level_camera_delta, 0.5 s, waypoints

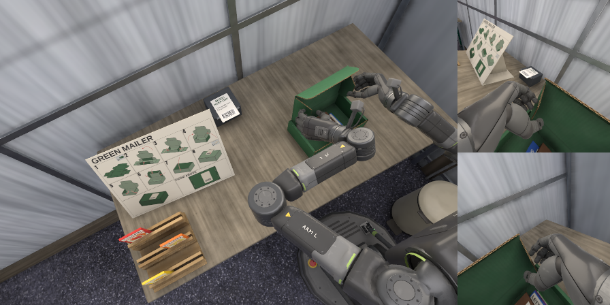R 334 826 566, -71 62 33, 43 1 90, 29, tips 16 23 124, 25 71 125, 3 63 124, -12 66 121, -28 67 109. L 184 826 477, 4 61 79, 100 0 -5, 30, tips 16 -24 124, 22 -73 125, 5 -66 125, -12 -67 121, -28 -67 110. Base. Camera 1008, -11 92 39, 99 11 0

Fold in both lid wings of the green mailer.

R508500495500498500526t499490500i496510500m501521501r500515500l500516500 L499500490500503500526t499510501i497485498m499483500r499487500l501484499 B500500500
